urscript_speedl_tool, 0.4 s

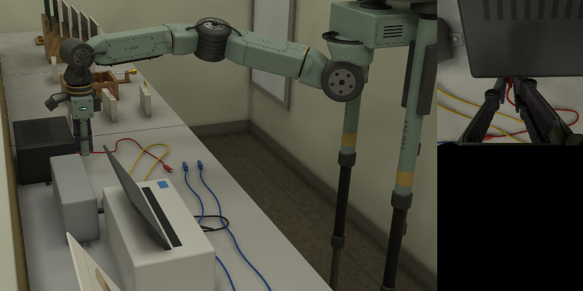R -337 601 1382, 0 100 0, -33 0 94, 11. Base. Camera 666, 0 39 92, 100 -1 0

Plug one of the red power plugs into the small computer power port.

speedl(in_tool([0.000, 0.000, -0.001, 0.00, 0.01, 0.00]), a=5)
rq_move(206)
set_base([0.000, 0.000, 0.000])
